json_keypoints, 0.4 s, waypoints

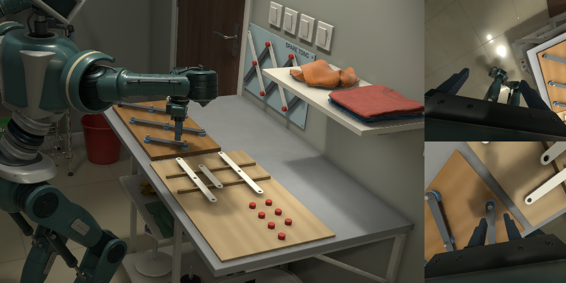R 375 -260 74, 0 0 -100, -80 -61 0, 37. L 331 358 253, 0 0 -100, 42 -91 0, 110. Base. Camera -916 -1443 862, 71 57 -42, 65 -76 7
{"right": {"points": [374.9, -259.6, 194.2, 397.7, -242.5, 74.2, 352.6, -277.0, 74.2]}, "left": {"points": [330.4, 358.1, 373.1, 358.1, 299.3, 253.1, 303.1, 417.1, 253.1]}, "base": [0.0, 0.0, 0.000]}

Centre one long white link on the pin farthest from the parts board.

{"right": {"points": [365.7, -313.7, 199.4, 378.2, -287.7, 79.5, 351.9, -338.1, 79.3]}, "left": {"points": [330.4, 358.2, 373.0, 358.1, 299.4, 253.0, 303.1, 417.2, 253.0]}}
